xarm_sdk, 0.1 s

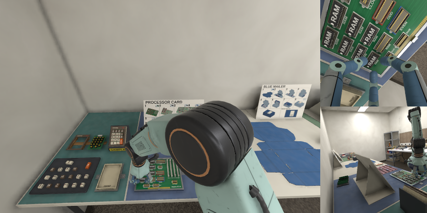R 364 289 40, -1 0 -100, -100 -2 1, 30, tips 0 -23 147, 20 12 146, -19 11 146. Base. Camera 62 207 690, 83 -3 -56, -4 -100 0
arm.set_servo_cartesian([363.7, 289.2, 40.1, 179.4, 0.1, -88.9])
arm.set_gripper_position(178)
arm.move_thumb(0.0, -22.7, 146.5)
arm.move_index(20.1, 12.2, 146.2)
arm.move_middle(-19.5, 11.2, 146.1)
base.move(0.0, 0.0, 0.0)

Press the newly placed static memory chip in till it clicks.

arm.set_servo_cartesian([363.9, 289.3, 39.9, 179.3, 0.0, -88.9])
arm.set_gripper_position(183)
arm.move_thumb(0.0, -23.7, 146.5)
arm.move_index(20.1, 11.2, 146.2)
arm.move_middle(-19.7, 10.8, 146.1)
base.move(-0.1, 0.0, 0.0)
